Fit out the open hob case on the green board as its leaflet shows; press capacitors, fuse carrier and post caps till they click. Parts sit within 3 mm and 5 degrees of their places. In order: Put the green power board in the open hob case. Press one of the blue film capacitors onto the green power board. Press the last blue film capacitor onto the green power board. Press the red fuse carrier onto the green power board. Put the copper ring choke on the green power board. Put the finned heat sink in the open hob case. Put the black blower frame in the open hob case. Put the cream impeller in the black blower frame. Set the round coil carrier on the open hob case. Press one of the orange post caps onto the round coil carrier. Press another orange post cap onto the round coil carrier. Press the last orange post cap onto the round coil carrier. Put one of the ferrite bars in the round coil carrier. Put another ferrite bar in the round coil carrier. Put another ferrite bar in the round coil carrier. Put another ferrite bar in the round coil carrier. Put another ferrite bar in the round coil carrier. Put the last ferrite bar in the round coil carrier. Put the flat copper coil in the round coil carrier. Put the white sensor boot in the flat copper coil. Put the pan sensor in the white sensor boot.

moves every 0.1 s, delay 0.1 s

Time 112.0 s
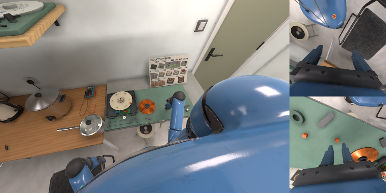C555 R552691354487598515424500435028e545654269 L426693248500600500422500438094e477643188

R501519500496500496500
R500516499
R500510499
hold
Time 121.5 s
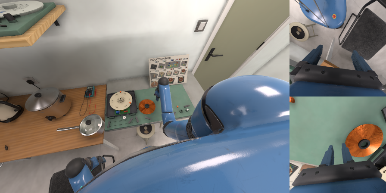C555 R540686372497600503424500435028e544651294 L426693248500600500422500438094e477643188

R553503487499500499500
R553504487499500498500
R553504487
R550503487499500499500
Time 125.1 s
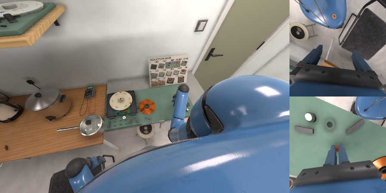C555 R570693361501600500424501435013e550653286 L426693248500600500422500438094e477643187

R446493498
R445493499
R446494499
R446494498
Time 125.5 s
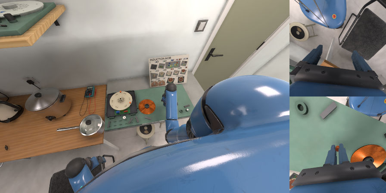C555 R546689361501600500424501435013e546653284 L426693248500600500422500438094e477643188

R445494498
R445493499501500501500
R445493499
R445493499501500501500
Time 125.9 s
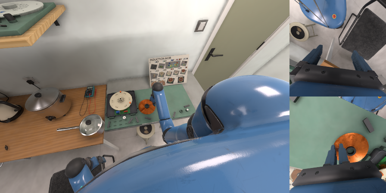C555 R522687360501600501424501435013e542653285 L426693248500600500422500438094e477643188

R445494499
R445494499
R445493499
R446493499
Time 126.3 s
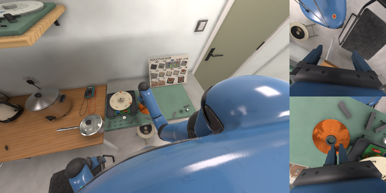C555 R498684359501600502424501435013e534651291 L426693248500600500422500438094e477643187

R446493499499500501500
R445493499498500500500
R445493499
R445493499
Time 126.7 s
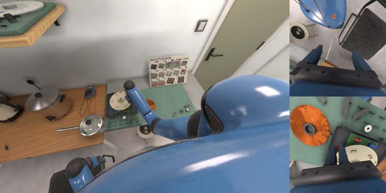C555 R474681359501600500424501435013e523647298 L426693248500600500422500438094e477643188

R445493499
R446493499
R446494499
R447495499
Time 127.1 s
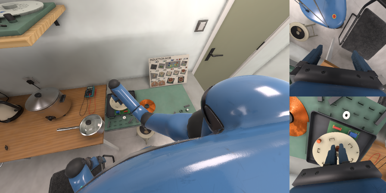C555 R450678358501600500424501435013e508639305 L426693248500600500422500438094e477643187

R451498499
R459503499
R476509500
R491511500
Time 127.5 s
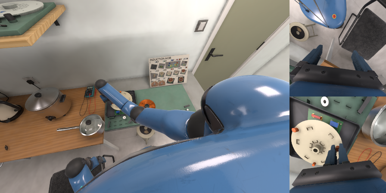C555 R431678357501600499424501435013e494628309 L426693248500600500422500438094e477643187

R499507501
R500502501
hold
hold
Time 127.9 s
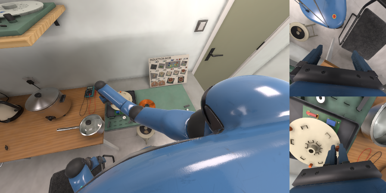C555 R429681357500600500424500435013e493626309 L426693248500600500422500438094e477643187

R500505500
R500509499
R501510499
R501508500
